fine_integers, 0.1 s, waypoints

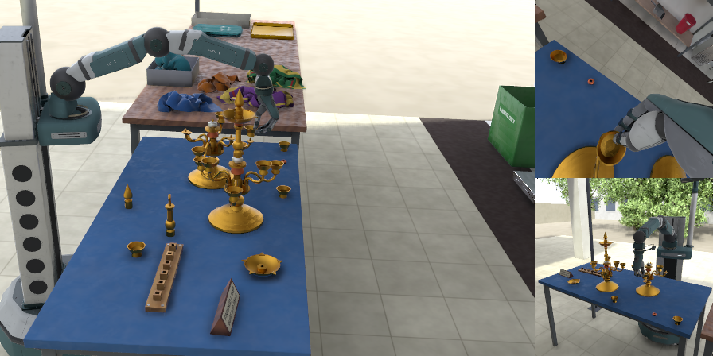R 702 -93 195, -48 22 -85, 79 -32 -53, 0, tips 15 42 124, 21 54 125, 4 53 125. Base. Camera 260 -2044 931, 22 88 -42, 97 -22 4
70174,-9258,19547,-21904,-14704,3993,0,1521,4208,12423,2111,5402,12507,420,5279,12495,0,0,0

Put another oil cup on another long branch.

70182,-9001,18925,-21973,-14749,3943,0,1627,5575,11836,1984,4448,12122,448,4840,12293,12,0,-4
